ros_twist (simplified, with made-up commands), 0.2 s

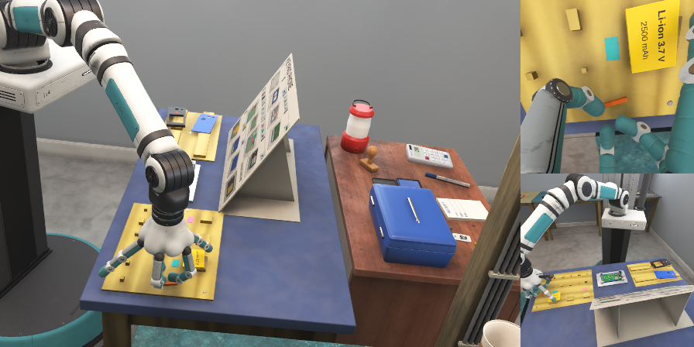R 662 -368 24, -2 0 -100, 73 -69 -2, 21, tips 0 -19 132, 112 -37 129, 10 14 133, -11 15 132, -113 -37 129. Base. Camera 1024 -1135 786, -21 84 -51, 94 31 12

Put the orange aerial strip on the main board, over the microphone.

twist: {linear: {x: 0.015, y: 0.002, z: -0.001}, angular: {x: 0.00, y: -0.05, z: -0.75}}
gripper: {position: 0.018}
thumb: {thumb_x: 0.000, thumb_y: 0.000, thumb_z: -0.008}
index: {index_x: 0.000, index_y: 0.000, index_z: 0.000}
middle: {middle_x: 0.000, middle_y: 0.000, middle_z: 0.000}
ring: {ring_x: 0.000, ring_y: 0.000, ring_z: 0.000}
little: {little_x: 0.000, little_y: 0.000, little_z: 0.000}
cmd_vel: {linear: {x: 0.000, y: 0.000}, angular: {z: 0.00}}
